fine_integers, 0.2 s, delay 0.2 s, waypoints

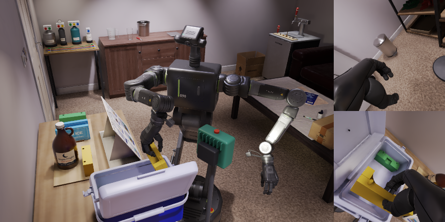R 581 -19 1083, -21 24 -95, 62 -72 -32, 15, tips 15 31 124, 24 61 125, 6 61 125, -10 43 56, -22 42 51. L 253 478 715, 0 0 -100, -94 -35 0, 40, tips 15 -19 125, 24 -74 125, 7 -75 125, -10 -40 66, -22 -39 59. Base. Camera 1472 325 1817, -83 -27 -49, -32 95 0
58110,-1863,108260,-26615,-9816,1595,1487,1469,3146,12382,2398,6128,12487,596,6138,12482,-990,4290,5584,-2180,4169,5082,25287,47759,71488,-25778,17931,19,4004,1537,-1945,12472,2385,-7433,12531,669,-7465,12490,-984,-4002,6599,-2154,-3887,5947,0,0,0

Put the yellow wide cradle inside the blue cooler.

58051,-1396,108287,-26631,-9843,1570,45,1702,4937,11800,2229,5191,12191,555,5313,12114,-1002,4314,5574,-2109,4088,5149,25219,48126,71246,-25849,17879,0,3996,1540,-1947,12476,2398,-7492,12543,685,-7419,12448,-988,-3997,6591,-2132,-3883,5953,3,-41,-1
